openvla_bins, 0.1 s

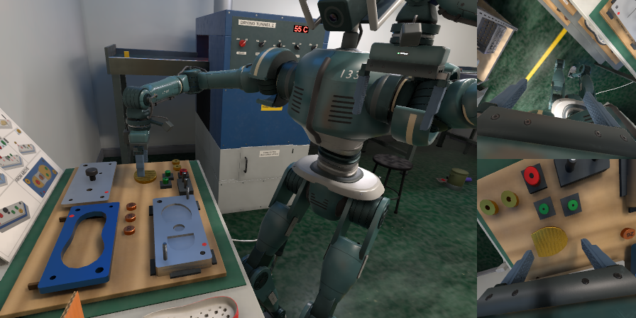R -298 19 852, -7 91 40, 21 41 -89, 93. L 281 -82 510, -7 91 40, -70 -33 63, 110. Base. Camera 444, 6 -91 -40

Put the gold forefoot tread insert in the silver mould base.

128 130 130 128 129 129 216 128 128 128 128 128 128 255 128 128 128
